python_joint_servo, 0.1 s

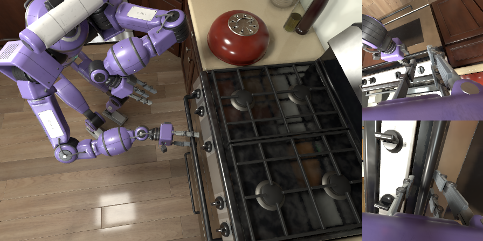R joints 65 37 -40 99 -20 -23 -28, 741 73 757, 82 57 -8, -6 -5 -100, 46. L joints 139 45 -89 136 -101 115 -25, 484 53 886, 56 42 -72, -60 80 0, 36. Torso joints 252. Camera 886 -315 1800, -21 36 -91, 80 60 5
right.servo_j([1.136, 0.647, -0.705, 1.719, -0.348, -0.398, -0.491])
right.gripper.move(0.046)
left.servo_j([2.428, 0.784, -1.549, 2.382, -1.766, 2.009, -0.433])
left.gripper.move(0.036)
torso.move(0.252)

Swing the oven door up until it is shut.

right.servo_j([1.106, 0.665, -0.698, 1.758, -0.351, -0.406, -0.491])
left.servo_j([2.429, 0.783, -1.548, 2.382, -1.764, 2.010, -0.433])
